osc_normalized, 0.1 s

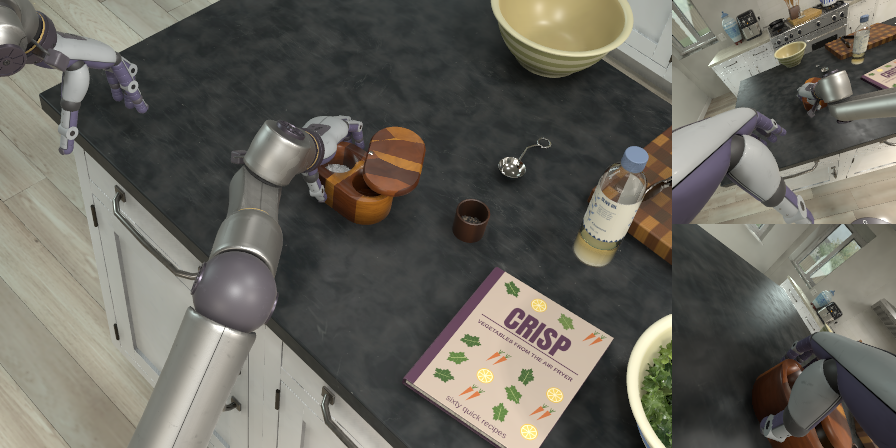R 742 -108 40, 23 -21 -95, 96 20 19, 84, tips 17 4 137, 27 101 138, 6 110 138, -17 109 134. L 460 101 276, -15 -20 -97, -98 12 13, 106, tips 17 12 136, 28 -115 137, 6 -116 138, -18 -116 134. Camera -230 -565 1240, 57 26 -78, 49 -87 7

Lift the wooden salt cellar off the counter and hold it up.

[-0.040, -0.007, 0.000, -0.008, -0.002, 0.039, -0.30, 0.001, 0.010, -0.001, -0.001, -0.012, -0.001, 0.000, -0.023, -0.001, -0.001, -0.008, 0.005, 0.000, 0.000, 0.000, 0.000, 0.000, 0.000, -1.00, 0.000, 0.000, 0.000, 0.000, 0.000, 0.000, 0.000, 0.000, 0.000, 0.000, 0.000, 0.000]
